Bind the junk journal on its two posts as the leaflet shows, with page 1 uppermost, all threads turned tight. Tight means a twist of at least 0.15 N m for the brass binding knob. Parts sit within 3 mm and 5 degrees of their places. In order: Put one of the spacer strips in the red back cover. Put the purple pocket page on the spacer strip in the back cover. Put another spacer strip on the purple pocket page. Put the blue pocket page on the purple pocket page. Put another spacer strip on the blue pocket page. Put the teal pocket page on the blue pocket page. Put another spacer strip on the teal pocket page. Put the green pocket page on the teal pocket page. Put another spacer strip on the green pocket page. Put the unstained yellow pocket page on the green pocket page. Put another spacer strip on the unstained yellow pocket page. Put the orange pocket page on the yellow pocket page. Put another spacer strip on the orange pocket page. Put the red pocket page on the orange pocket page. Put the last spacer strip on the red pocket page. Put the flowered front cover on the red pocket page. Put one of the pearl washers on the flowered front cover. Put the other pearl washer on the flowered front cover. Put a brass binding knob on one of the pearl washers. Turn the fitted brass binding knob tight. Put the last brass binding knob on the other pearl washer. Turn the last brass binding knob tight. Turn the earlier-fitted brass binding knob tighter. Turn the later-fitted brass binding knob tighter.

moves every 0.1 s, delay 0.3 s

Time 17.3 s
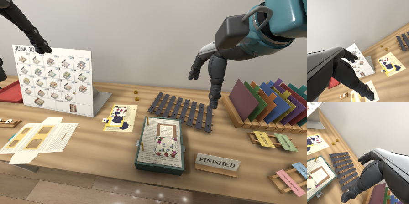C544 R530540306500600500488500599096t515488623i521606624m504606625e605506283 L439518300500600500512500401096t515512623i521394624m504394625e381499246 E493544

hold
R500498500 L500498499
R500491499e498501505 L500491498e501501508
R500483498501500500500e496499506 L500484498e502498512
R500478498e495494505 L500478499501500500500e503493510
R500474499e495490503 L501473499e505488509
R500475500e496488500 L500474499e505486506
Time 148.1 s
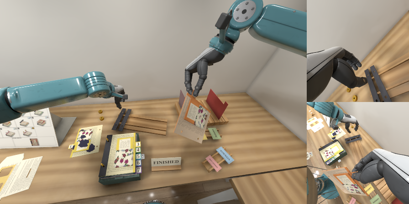C544 R531555319487571431449555566000t515541624i521553625m504554625e606522292 L457597351499600504498504400035t515478625i521429626m504428626e396543282 E493544

R481522493479524497500
R480526494479524497500
R480529495480524497500i499492497m500495498
R479531495480524497500
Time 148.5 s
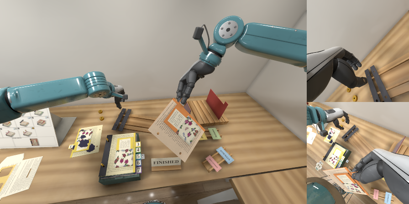C544 R522560315463549421475577559000t515541624i521553625m504554625e604524294 L457597351499600504498504400035t515478625i521429626m504428626e396543283 E493544

R478534496479524497500e496514505
R478538497479524497500e494515506
R478540498480523497500e492517507
R479540499482522497500
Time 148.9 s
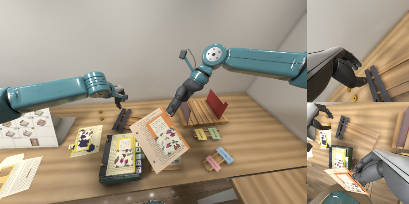C544 R512572313437527427497593538000t515541624i521553625m504554625e603530296 L457597351499600504498504400035t515478625i521429626m504428626e396543283 E493544

R480539499486517497500
R483535499491511498500
R487527499496505499500
R491519499499502500500
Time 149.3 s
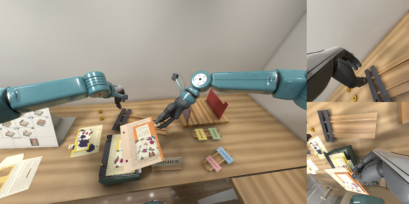C544 R502588313416511446509599507000t515541624i521553625m504554625e600537299 L457597351499600504497504400035t515478625i521429626m504428626e396543282 E493544

R495510499
hold
hold
hold
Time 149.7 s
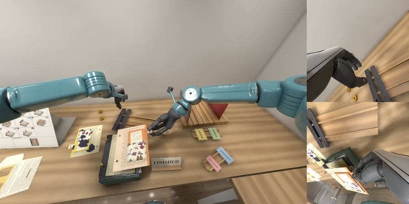C544 R495600312411508454510599498000t515541624i521553625m504554625e595544301 L457597351499600504498504400035t515478625i521429626m504428626e396543282 E493544

R493500500499500501500
R485500500498499503500
R478501499498499503500
R476502497499499502500e481504508
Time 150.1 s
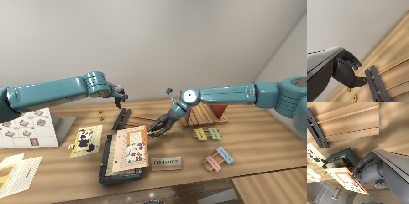C544 R495600312411508455510599498000t515541624i521553625m504554625e595544301 L457597351499600504497504400035t515478625i521429626m504428626e396543282 E493544

R478502497e482501507
R483501498500500501500e486501505
R490501499
hold
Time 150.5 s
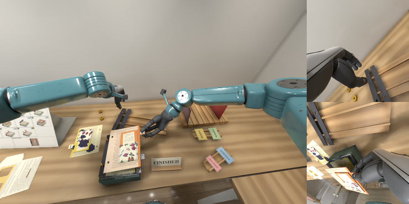C544 R487601312412504453507600495000t515541624i521553625m504554625e588547304 L457597351499600504498504400035t515478625i521429626m504428626e396543282 E493544

hold
hold
R500501500500501500500
R500502499
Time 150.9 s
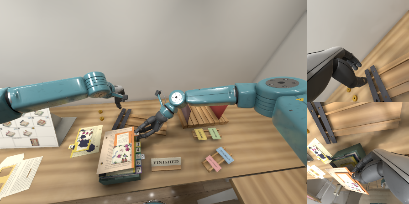C544 R482602311412503453506600496000t515541624i521553625m504554625e584547306 L457597351499600504498504400035t515478625i521429626m504428626e396543283 E493544

R500503499
R500504500
R501503500
R501502500
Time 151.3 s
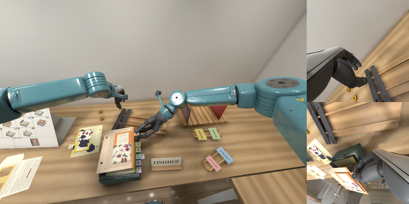C544 R482602311411504454506600496000t515541624i521553625m504554625e584548306 L457597351499600504497504400035t515478625i521429626m504428626e396543283 E493544

hold
R499501501
R499501500
R500501499
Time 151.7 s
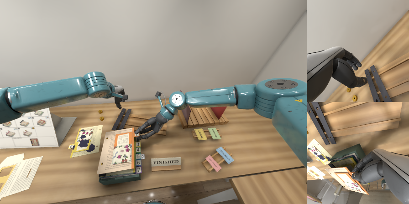C544 R482603311411504454506600495000t515541624i521553625m504554625e585548306 L457597351499600504497504400035t515478625i521429626m504428626e396543283 E493544

R500501499
R500501500
R500501501
hold
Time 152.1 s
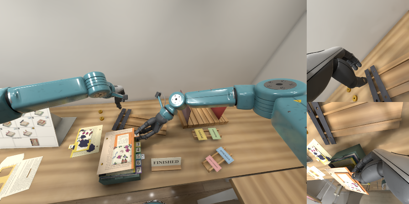C544 R482604311411504454506600495000t515541624i521553625m504554625e584549306 L457597351499600504498504400035t515478625i521429626m504428626e396543283 E493544

hold
hold
hold
R500501499500500499500
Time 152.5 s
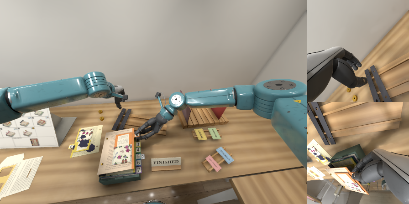C544 R482604311411504454506600496000t515541624i521553625m504554625e584549306 L457597351499600504497504400035t515478625i521429626m504428626e396543283 E493544

R501502499500500498500
R501502500500500498500
R499502501500500498500
R498502501500500498500
R499502500
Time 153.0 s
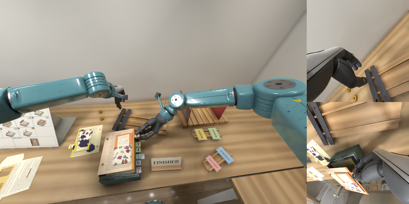C544 R482605311411505454508600496000t515541624i521553625m504554625e584548306 L457597351499600504497504400035t515478625i521429626m504428626e396543283 E493544

R500501499500500499500
hold
hold
R500500500
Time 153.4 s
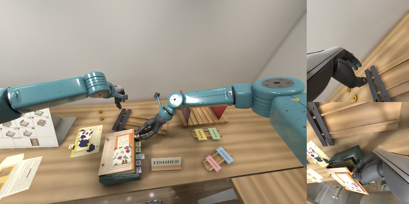C544 R482606311412507454510599496000t515541624i521553625m504554625e583548306 L457597351499600504497504400035t515478625i521429626m504428626e396543283 E493544

hold
Rt501509497i499494498m501496498 L500499500
Rt500503499i500498499m500499499 L499494501500498500500
R500499500t500499500i500501500m500501500 L498487503500494500500
R500498500t500499500 L497475506500489500500
R500498500t500499500i500502500m500502500 L496465508500483500500
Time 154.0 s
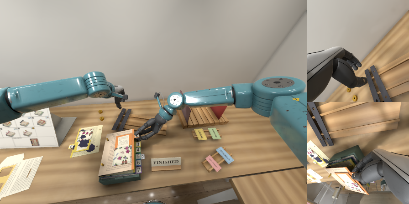C544 R482606311412508454511599496000t515541624i521553625m504554625e583548306 L457597351499600504498504400035t515478625i521429626m504428626e396543283 E493544

R501498500t500498500i500502500m500503500 L495460509500476500500e515477509
R501498501t500495500i500506500m500505500 L495460509500472500500e521475511
R506498503 L495471508500469500500e527481513
R512498506t500496500 L497486505500468500500
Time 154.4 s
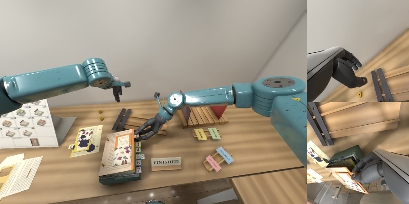C544 R482605311412508454511599496002t515539624i521555625m504556625e583547306 L455585354499600503518504402035t515478625i521429626m504428626e399539284 E493544

R517499509 L499503502500468500500
R519498510 L501518500500468500500
R515493508 L503536496500468500500
R510485506 L504550494500469500500
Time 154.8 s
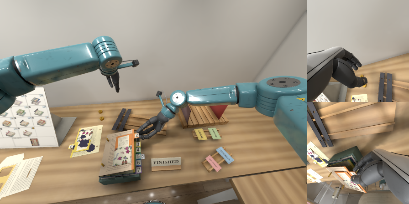C544 R485604313412508454511599496011t514534624i521560625m504560625e585547306 L454575356498600503560503420035t515478625i521429626m504428626e409531290 E493544

R507474504501499500500 L505559492500472501500e530532506
R508467504502497500500 L506563491500475501500e529533502
R518474510508490501500 L506558491500480500500
R529486515515482503500e507491497 L504550493500486500500
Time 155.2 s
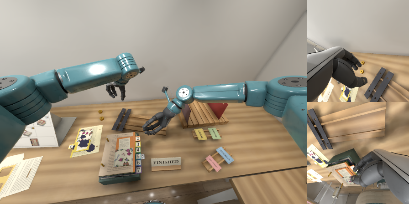C544 R491599316412508454511599496012t515533624i521560625m504560625e589545304 L455592354498600501590503456035t515478625i521429626m504428626e422540294 E493544

R536495519519478503500e508495496 L502537496501492500500
R537498519521476503500e506497497 L501524499
R536499517521475503500e505498497 L501511500
R536498516521475504500e505497497
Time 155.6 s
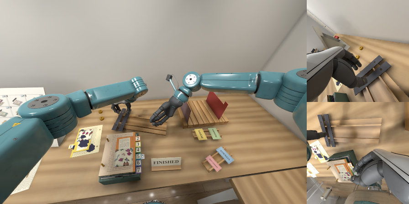C544 R501590320421514440508599513012t515533624i521560625m504560625e593539303 L457615351497600500598503481035t515478625i521429626m504428626e433553294 E493544

R536498515520476504500e507497496 L500500500500500500500
R535497515521476503500e507496496
R535496514521476503500e509497495
R534495512521475504500e510495494
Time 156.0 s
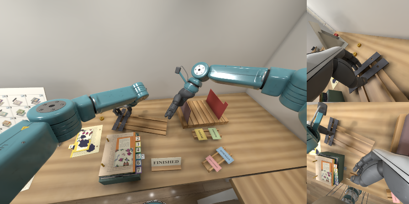C544 R518590327445532423492590543012t515533624i521560625m504560625e595538301 L457620351497600501598503482035t515478625i521429626m504428626e436557294 E493544

R534495510521475504500
R533495510521476503500
R533495509521476503500
R533494508521475503500
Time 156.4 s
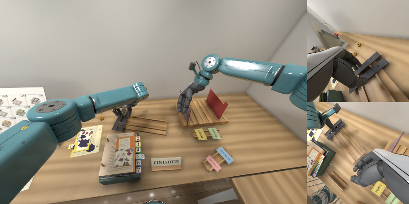C544 R534589333471555422469572562012t515533624i521560625m504560625e599536299 L457620351497600501598503482035t515478625i521429626m504428626e435557294 E493544

R533493507520475503500
R533493506520476503500
R532493505521476504500
R532493504521476504500e519498481
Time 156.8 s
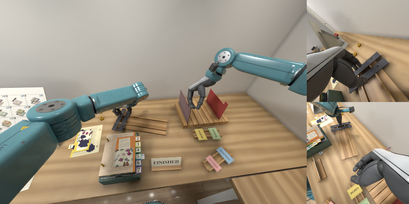C544 R549588337494577437442549565012t515533624i521560625m504560625e606535294 L457620351497600501598503482035t515478625i521429626m504428626e435557294 E493544

R532493503521476503500e519498479
R532492502521475503500e519500477
R533492501520475503500
R532492501520476503500
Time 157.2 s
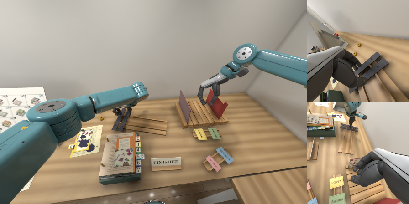C544 R563586340508593464419527552012t515533624i521560625m504560625e614536286 L457620351497600501598503482035t515478625i521429626m504428626e435557294 E493544

R532492500521476503500
R532492500521476503500
R531492499520476503500
R529494499519477503500
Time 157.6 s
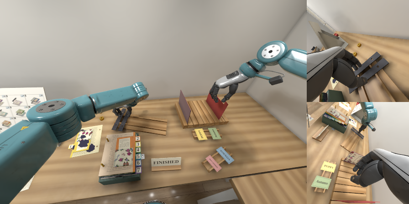C544 R578582342510599498404510526012t515533624i521560625m504560625e622536276 L457620351497600501598503482035t515478625i521429626m504428626e435557294 E493544

R522505501515482502500
R513516503509489501500
R506521504504495501500
R502519504501498500500
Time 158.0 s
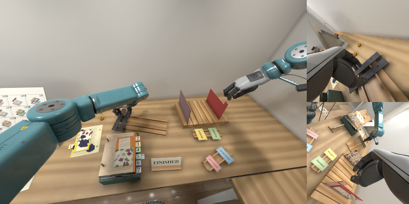C544 R590579343501596529400503494012t515533624i521560625m504560625e627537266 L457620351497600501598503482035t515478625i521429626m504428626e435557294 E493544

R500511502
hold
hold
hold
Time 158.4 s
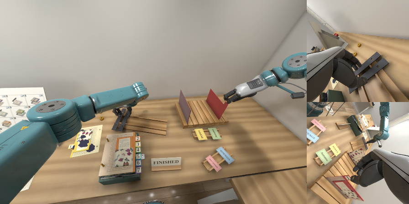C544 R592587345498594534401502487012t515533624i521560625m504560625e628539265 L457620351497600501598503482035t515478625i521429626m504428626e435557294 E493544

L501506499
L502513499
L502516499
L503515499
L504511499
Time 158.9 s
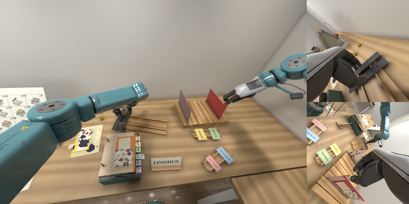C544 R592587344498594534401503487012t515533624i521560625m504560625e628540266 L457621351497600501598503482035t515478625i521429626m504428626e436557294 E493544

L504508499
L503506499
L502504500
hold
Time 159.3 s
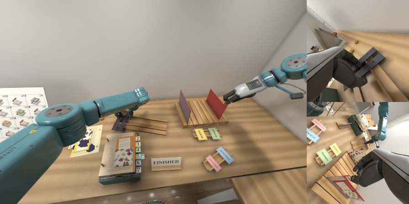C544 R592587344498594534401503487012t515533624i521560625m504560625e628540266 L458627350497600501598503482035t515478625i521429626m504428626e439560293 E493544

hold
L500500500m500500499
hold
Lt500496500i500504500m500504500
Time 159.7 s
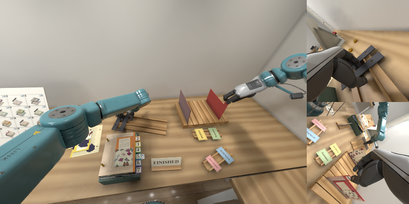C544 R592587344498594534401503487012t515533624i521560625m504560625e628540266 L459628350497600501598503482035t515478624i521429626m504429626e440561292 E493544

Lt500494500i500507500
Lm500505500
Lt500495500i500507500m500505500
Lt500495500i500507500m500505500
Lt500500499i500502500m500505500
Lt500496499i500504499m500501500
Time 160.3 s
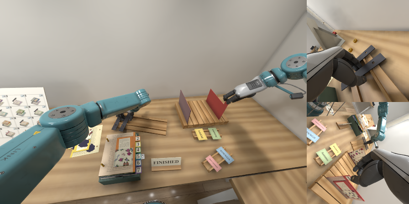C544 R592587344498594534401503487012t515533624i521560625m504560625e628540266 L459628350497600501598503482025t515473625i521435626m504433625e440561292 E493544

Lt501493498i500505498m500500499
hold
Lt501492498m500502499
Lt501493499
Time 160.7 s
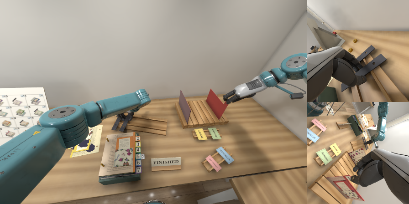C544 R592587344498594534401503487012t515533624i521560625m504560625e628540266 L459628350497600501598503482021t515474625i521438626m504437626e440561292 E493544

hold
hold
hold
hold
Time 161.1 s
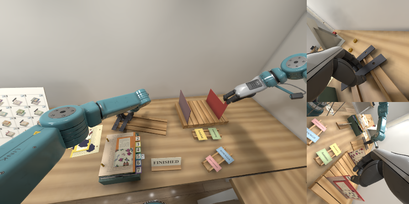C544 R592587344498594534401503487012t515533624i521560625m504560625e628540266 L459628350497600501598503482021t515472624i522438626m504436625e440561292 E493544

L500496500
L500490500
L500479500
L500468500500502500500
L501458504500510500500e483474505
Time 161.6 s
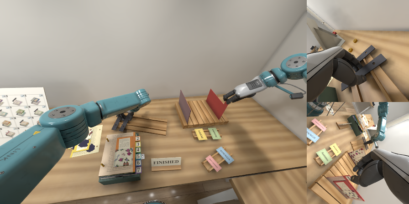C544 R592587344498594534401503487012t515533624i521560625m504560625e628540266 L459628350497600501598503482021t515472625i522438626m504436625e440561292 E493544

L501453507499519500500e478469505
L501452507499525500500e473469502
L501454507499529500500e471471499
L501456505500531500500e469472496
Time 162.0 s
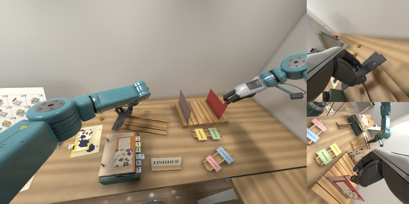C544 R592587344498594534401503487012t515533624i521560625m504560625e628540266 L460615351497600501597503476021t515472625i522438626m504436625e435554294 E493544

L500460501500532500500e467475493
L500465498500532500500e466479490
L499469496500531500500e467481488
L499473493499531500500
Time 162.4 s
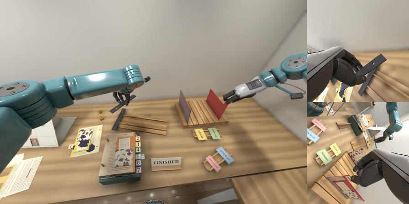C544 R592587345498594534401503487012t515533624i521560625m504560625e628540266 L460595354497600502579503439021t515472625i522438626m504436625e422541294 E493544

L498476490499531499500
L497481487500531499500
L497485484500531500500
L497489481500531500500
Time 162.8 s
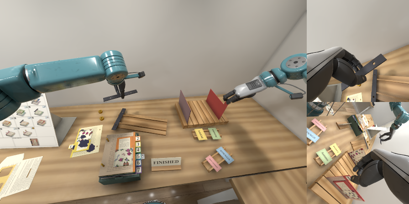C544 R592588345498594534401503487012t515533624i521560625m504560625e628540266 L460581352498600503542503410021t515472625i522438626m504436625e408533289 E493544

L496493478499532500500e472499479
L495497475499532500500e472501477
L495501472500531500500e475504477
L495505469500531500500
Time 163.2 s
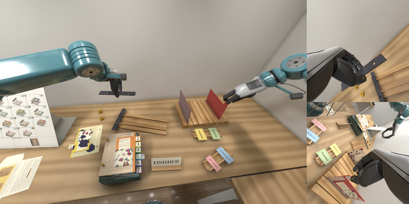C544 R592588345498594534401503487012t515533624i521560625m504560625e628540266 L459574345500600504497504400021t515472625i522438626m504436625e395532281 E493544

L495509466499532500500
L494513463499532500500
L493517461499531500500
L492521458499531500500
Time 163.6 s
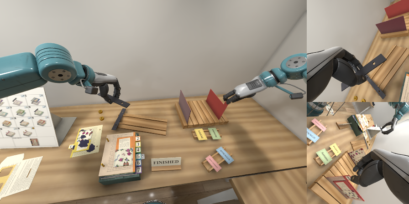C544 R592588345498594534401503487012t515533624i521560625m504560625e628540266 L457574333501600503452503412021t515472625i522438626m504436625e383534271 E493544

L492524455499532500500
L492528453499531500500
L493530454499529500500
L494532462499523500500
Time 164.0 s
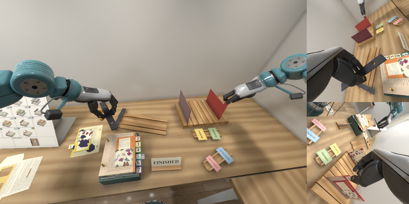C544 R592588345498594534401503487012t515533624i521560625m504560625e628540266 L454581316502600502418503443021t515472625i522438626m504436625e375539260 E493544

L495532473499516500500e496508489
L497527486499508501500
L499520496
L500511499
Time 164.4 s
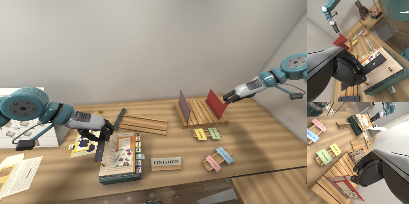C544 R592588345498594534401503487012t515533624i521560625m504560625e628540266 L451593298503600501402504481021t515472625i522438626m504436625e370545250 E493544

L500504500500500500500
hold
hold
L501501500500498500500
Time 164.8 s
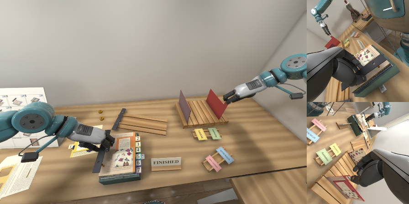C544 R592588345498594534401503487012t515533624i521560625m504560625e628540266 L450602294503600500401503488021t515472625i522438626m504436625e370547249 E493544

L502503499500496500500
L502504499500495500500
L502503499500496499500
L501502499500497499500
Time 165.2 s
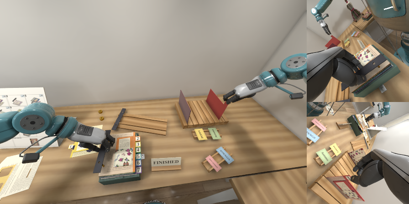C544 R592588345498594534401503487012t515533624i521560625m504560625e628540266 L451603294503600500401503486021t515472625i522438626m504436625e370547249 E493544

L500501499500499500500
hold
hold
L500501501
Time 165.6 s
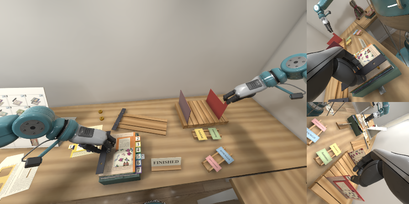C544 R592588345498594534401503487012t515533624i521560625m504560625e628540266 L451604293504600500402504481021t515472625i522438626m504436625e369548248 E493544

L499502501
L499503500
L500503500
L501502500
L501501500
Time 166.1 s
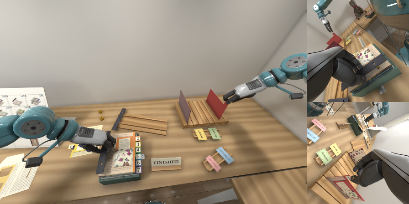C544 R592588345498594534401503487012t515533624i521560625m504560625e628540266 L451604294503600501402503481021t515472625i522438626m504436625e369548248 E493544

L500501501
L499501501
L499501499
hold
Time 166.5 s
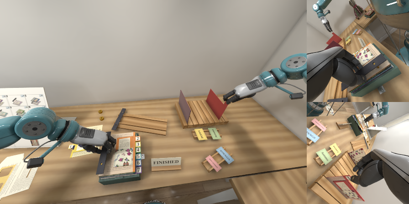C544 R592588345498594534401503487012t515533624i521560625m504560625e628540266 L451605294503600501402503481021t515473625i522438626m504436625e369548248 E493544

hold
L501500500
hold
hold
hold
